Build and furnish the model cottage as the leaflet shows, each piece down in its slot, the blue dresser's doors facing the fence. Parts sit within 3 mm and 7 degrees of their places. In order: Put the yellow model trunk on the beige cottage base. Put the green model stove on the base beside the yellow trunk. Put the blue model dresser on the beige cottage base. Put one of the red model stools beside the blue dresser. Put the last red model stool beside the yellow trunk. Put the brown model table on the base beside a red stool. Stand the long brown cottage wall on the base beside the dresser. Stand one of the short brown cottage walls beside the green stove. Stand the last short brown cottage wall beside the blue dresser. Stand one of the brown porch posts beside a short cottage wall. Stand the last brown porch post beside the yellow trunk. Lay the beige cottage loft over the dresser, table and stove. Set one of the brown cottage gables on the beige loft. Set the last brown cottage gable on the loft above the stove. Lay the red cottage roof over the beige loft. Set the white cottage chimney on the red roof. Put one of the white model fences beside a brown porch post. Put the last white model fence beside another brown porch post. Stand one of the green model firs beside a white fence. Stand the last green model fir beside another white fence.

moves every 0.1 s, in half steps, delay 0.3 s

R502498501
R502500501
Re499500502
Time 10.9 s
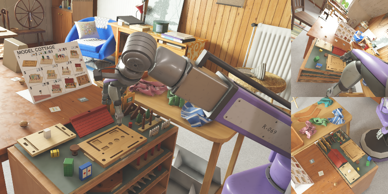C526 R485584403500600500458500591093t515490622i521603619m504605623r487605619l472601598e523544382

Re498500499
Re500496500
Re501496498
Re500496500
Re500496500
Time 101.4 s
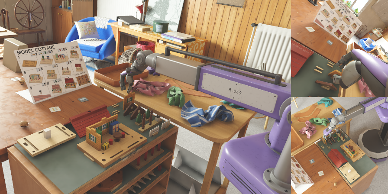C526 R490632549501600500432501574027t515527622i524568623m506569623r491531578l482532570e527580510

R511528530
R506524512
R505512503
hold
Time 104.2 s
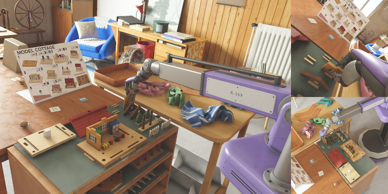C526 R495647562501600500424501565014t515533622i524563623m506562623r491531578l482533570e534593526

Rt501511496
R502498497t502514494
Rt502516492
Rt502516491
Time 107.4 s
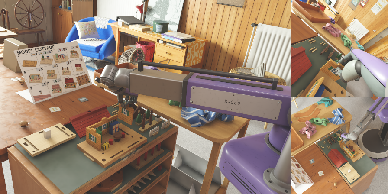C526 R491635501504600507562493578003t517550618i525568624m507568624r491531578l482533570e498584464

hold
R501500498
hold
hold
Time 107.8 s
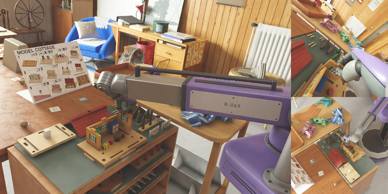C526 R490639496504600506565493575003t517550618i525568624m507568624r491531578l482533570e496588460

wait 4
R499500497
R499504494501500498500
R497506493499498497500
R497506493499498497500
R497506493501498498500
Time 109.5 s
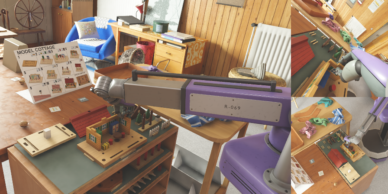C526 R489643494506600506564491576003t517550618i525568624m507568624r491531578l482533570e494591458

hold
hold
hold
hold
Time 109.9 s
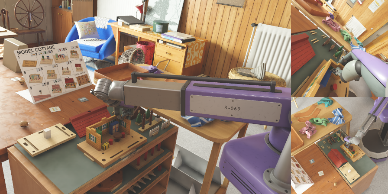C526 R489645494506600506564491576003t517550618i525568624m507568624r491531578l482533570e494593458

Rt499499500i500497499m500497499
Rt501500500i500501500m500499500
Rt500499500m500501500
hold
Ri500501500m500502500
Rt500499500i500502500
Rt500494501i500505500m500505500
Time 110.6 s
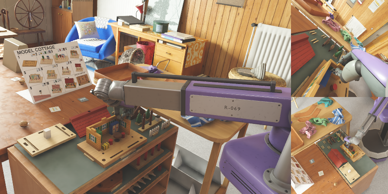C526 R489645494506600506564491576006t517548618i525569623m507568624r491531578l482533570e494593458

Rt499484503m500504499
Rt498483503i499501500m500502499
Rt498486503i499498500m500498499
Rt499492501i499496499m500497499
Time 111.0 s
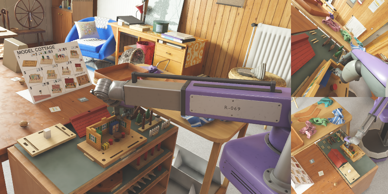C526 R489645494506600506564491576009t517546618i525571624m507571624r491531578l482533570e494593458

Rm500496499
R502498501t500497500i500497499
R503496502
R503486502i500499500
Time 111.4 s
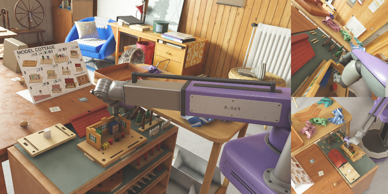C526 R489645494506600506564491576027t515529622i524572623m507571623r491531578l482533570e494593458

R503466502
R511448505
R525434513500502500500
R543444522499508502500
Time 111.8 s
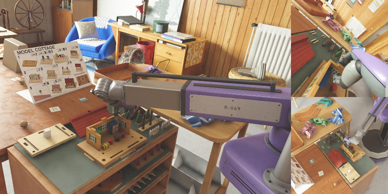C526 R489644494506600506564491576027t515527622i524569622m507569623r491531578l482533570e494593458

R561470532495518504500
R570496536494526505500
R575506539494532508500
R570508536495530507500
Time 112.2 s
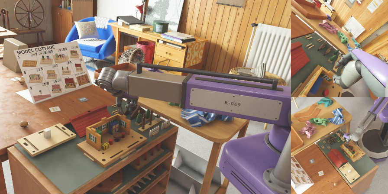C526 R493633497506600506566492575027t515526622i524569623m507569623r491531578l482533570e498583460

R563508532497522505500
R551512525498514503500
R536520518
R519518511
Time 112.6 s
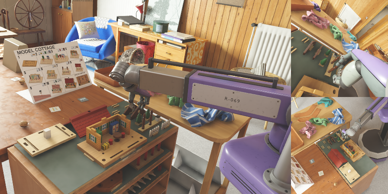C526 R507634504502600501579498561027t515526622i524569623m507569623r491531578l482533570e508582471

R508510503
hold
hold
hold
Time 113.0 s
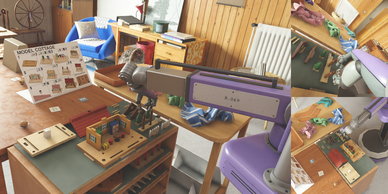C526 R514637508500600500583500556027t515526622i524569623m507569623r491531578l482533570e515584475

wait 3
R503502499t500503500i500499500m500497500
R503510499t500504500i500497500m500496500
R501522498t500504500m500496500
R501532498t500503500m500497500
R503538499i500497500
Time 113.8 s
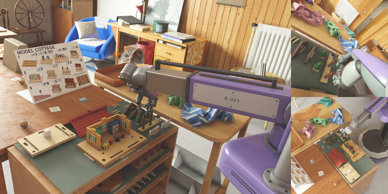C526 R514638508500600500583500556027t515527622i524569623m507568623r491531578l482533570e515585475

R503538499i500501500r500500499
R503538499t500506498i500498500m500497499r500500497l501499499
R502538501t500501500i500499500m500500501r500500499l500500501
R502534501t500502500i500499500m500499500
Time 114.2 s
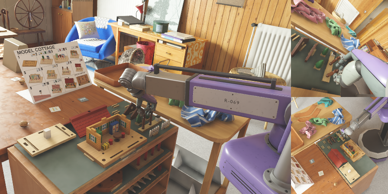C526 R514644508500600500583500556019t515531622i524566623m507564623r491531578l482533570e514590475

R503526499t501505498i500498499m499497499r500499498l501500499
R501514498t500498501i500499500m500501500r501500500l501500501
Ri500499500r500500501
Ri500500501r500500501
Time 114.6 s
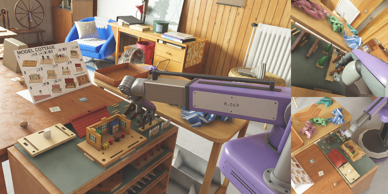C526 R514652508501600500583500556015t515533621i524564623m507563623r491531578l481532570e514597475

hold
hold
hold
hold
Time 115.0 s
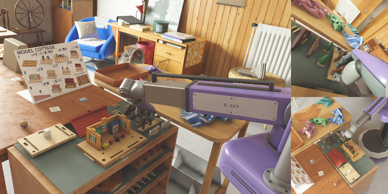C526 R514654508500600500583500556016t515532622i524563623m507564623r491531579l482532570e514598475

hold
Rt500505500i500496499m500497500
Rt500506500i500494499m500495500
Rt500506500i500496499m500495500
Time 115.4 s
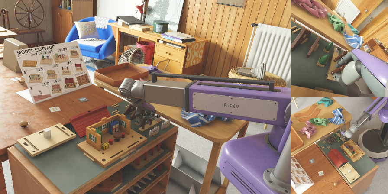C526 R514654508500600500583500556017t515532622i524563623m507564623r491531579l482532570e514598475

Rt500505500i500499500m500495500
Rt500502499i500502500m500499499
Rt501507497i499499500m499497498r500500498l500500499
Rt501512495i499495499m499494497r500499496l501499497
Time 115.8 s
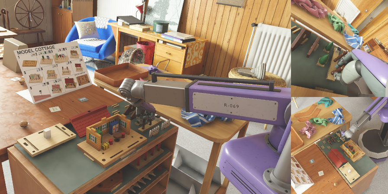C526 R514654508500600500583500556009t515536623i524559622m507560623r491531579l482532570e514598475

Rt501509496i499495499m499495498l502499496
R503490499t500508497m500495498r500499496l502500496
R503472499r500499496l502500496
R504456483r500499496l501499496
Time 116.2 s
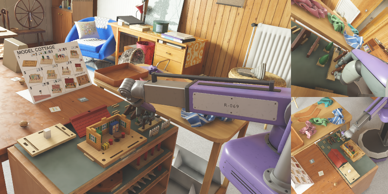C526 R514654508500600500583500556006t516538622i523560622m506560623r491531577l482532569e514598475

R507452451r500499496l501499496
R501462425r500499496l501499496
R483478413t501510496i499496499m500495498r500499496
R460492421t501511496i499495499m500494498r500499496l500500498
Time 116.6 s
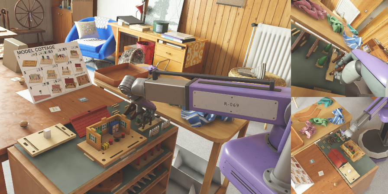C526 R514650507500600500583500556006t515538622i523559622m506559623r492530573l484531564e515595475

R446500441t501512495r500499496l500500498
R448506462i499494498m500493497r500499496
R460516480r500500496l500501499
R477518491
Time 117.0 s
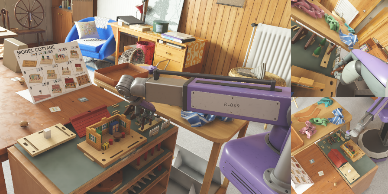C526 R511645491500600501583499556006t515538622i523559622m506559623r492528569l484530560e513590461

R489510498
hold
Ri499495499r500501497l501500500
R503498499
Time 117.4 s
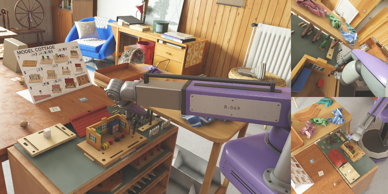C526 R503647486501600500583499556005t515538621i523558622m507559623r492528566l483531557e504593457

hold
hold
hold
hold
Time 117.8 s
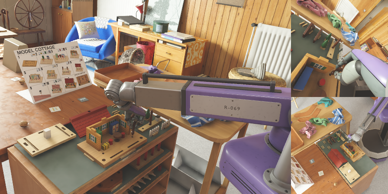C526 R502648486500600500583500556005t515538621i523559622m507559623r492529565l483531557e504593457

hold
R500504500499500497500
R498510499500500493500
R498512499
R500508500
R502506501
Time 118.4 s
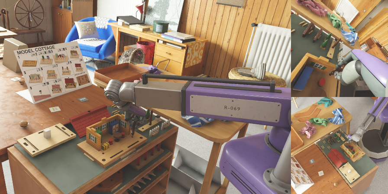C526 R502648486502600500583499556005t515538621i523558622m507559623r492529564l483531556e504593457

R502508501
R503510499
R501510498t500512496
R501506498
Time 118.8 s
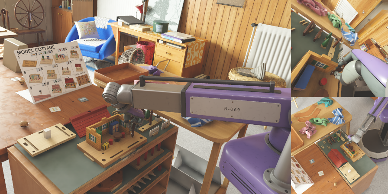C526 R502650486504600500583497556005t515538621i523558622m507559623r492529564l483531556e502596457

hold
hold
hold
hold
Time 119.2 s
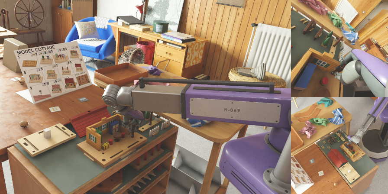C526 R502653486504600500583497556005t515538622i523558622m507559623r492529564l483531556e502598457

Rt500506498i500498500m500497499r500500499
Rt500500499i500501500m500499500r499500500l499500500
Rt500499500m500501500r499500500l499500500
Rr500500499l501500500
Rt500499500i500501500m500501500r501500500l501500500
Ri500501500m500501500
Rt500496500i500505501m500505500
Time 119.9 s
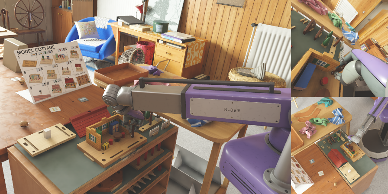C526 R502652486504600500583497556008t515536622i523559622m507559623r492529565l482531556e502598457

hold
Ri500503501m500503500r499500502l500500502
Rt500498500r499501505l500500505
R502498501m500499500r499501505l499501510
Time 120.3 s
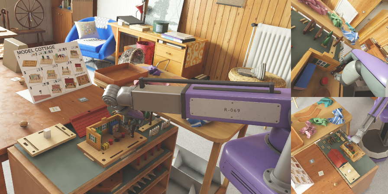C526 R502653486504600500583497556013t515534622i523562623m507563623r493529565l483531556e502598457

Rl500500507
Rr500500506
Rr500500505l500500505
R503486499
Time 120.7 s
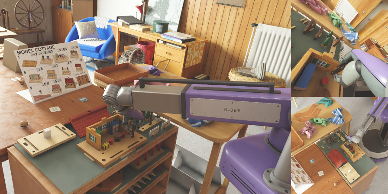C526 R502653486504600500583497556018t515531622i523564623m507564623r492530570l482531562e502598457

R503466499r499501503
R503438499l500501502
R502416501l500501502
R513414516500498500500r500501501
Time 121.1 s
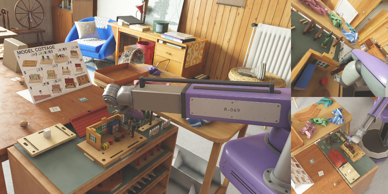C526 R502651486504600500583497556017t515531622i523564623m507564623r492530576l482531568e502597457

R533434547500492500500l500501502
R553462575499486502500
R562486589501478503500
R562502586501474503500
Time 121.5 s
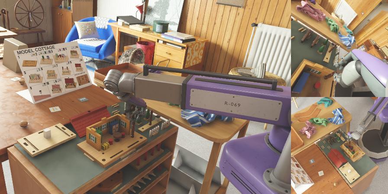C526 R503636488503600500582497557017t515531622i523564623m507564623r491531578l482531569e503585458

R560506583501474503500
R553506575501478503500
R547506566502484504500
R537512552503490502500
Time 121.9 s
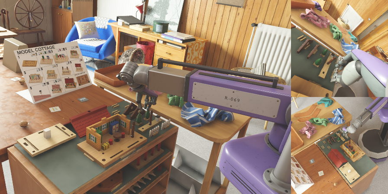C526 R514634505502600500573499569018t515531622i523564623m507564623r491531578l482532570e516581468

R525520534
R515520517500498500500
R507510507
hold
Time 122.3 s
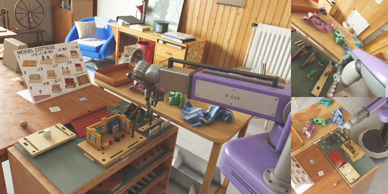C526 R522636517500600500566500576018t515531622i523564623m507564623r491531578l482532570e527582477

hold
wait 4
R503504499t500501500
R503510499
R503522499502500501500
